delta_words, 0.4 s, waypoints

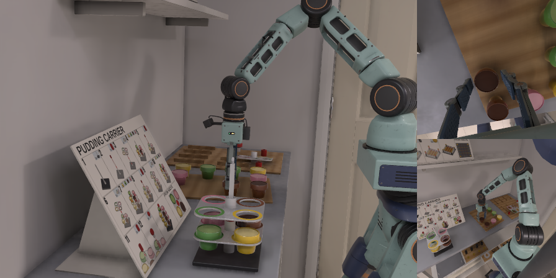R 81 416 1419, 0 100 1, 14 -1 99, 67. Base. Camera 474, 1 20 98, 100 -3 0

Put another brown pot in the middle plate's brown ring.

R right 0 close 21 B500500500
